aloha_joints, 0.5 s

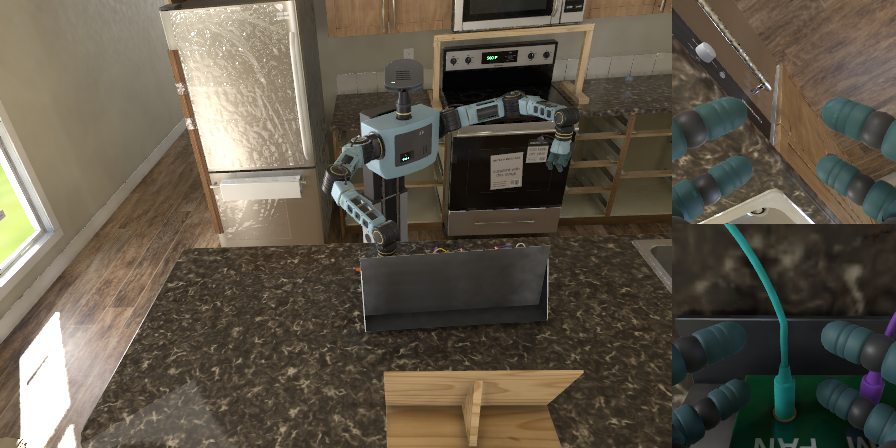R joints 97 57 -113 64 -79 76 126, 544 -454 62, 1 -1 -100, 50 86 0, 35, tips 19 -26 110, 19 26 110, -19 26 110, -19 -26 111. L joints 114 59 -107 77 101 -97 -53, 524 395 220, 0 0 -100, -34 94 0, 35, tips 19 26 110, 19 -26 110, -19 -25 110, -19 26 111. Torso joints 768. Base. Camera 1583 -1185 1146, -74 40 -54, 52 85 -8
[1.994, 1.024, -1.869, 1.338, 1.770, -1.685, -0.927, 0.32, 0.019, 0.026, 0.110, 0.019, -0.026, 0.110, -0.019, -0.025, 0.110, -0.019, 0.026, 0.111, 1.697, 0.996, -1.979, 1.124, -1.381, 1.319, 2.191, 0.32, 0.019, -0.026, 0.110, 0.019, 0.026, 0.110, -0.019, 0.026, 0.110, -0.019, -0.026, 0.111, 0.768, 0.000, 0.000, 0.000]

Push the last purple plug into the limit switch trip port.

[1.993, 1.024, -1.869, 1.337, 1.770, -1.685, -0.928, 0.31, 0.019, 0.026, 0.111, 0.019, -0.025, 0.110, -0.019, -0.026, 0.109, -0.019, 0.027, 0.111, 1.835, 1.163, -1.964, 1.491, -1.460, 1.419, 2.178, 0.32, 0.019, -0.026, 0.110, 0.019, 0.026, 0.110, -0.019, 0.027, 0.110, -0.019, -0.027, 0.111, 0.768, 0.000, 0.000, 0.000]
